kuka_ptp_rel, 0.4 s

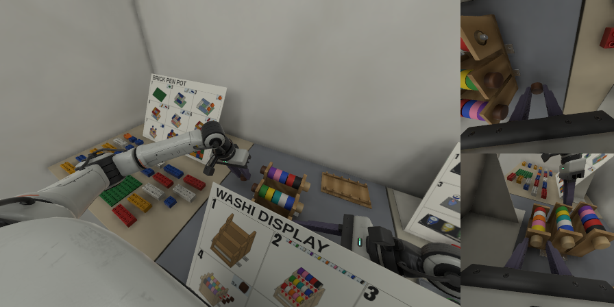R joints 51 51 -69 115 -89 44 -44, 406 -17 61, 9 78 -62, 99 -2 12, 47. L joints 48 50 -50 108 -121 77 -129, 537 214 53, 40 -22 -89, -3 97 -25, 31. Torso joints 384. Base. Camera 144 43 514, 67 39 -63, 51 -86 0

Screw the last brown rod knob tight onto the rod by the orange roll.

R: PTP_REL {A1 -0.02, A2 -0.01, A3 0.01, A4 -0.04, A5 0.04, A6 0.00, A7 -0.05}
L: PTP_REL {A1 0.22, A2 -2.56, A3 5.27, A4 -9.22, A5 17.61, A6 8.45, A7 17.61}
L: GRIP(22.9)
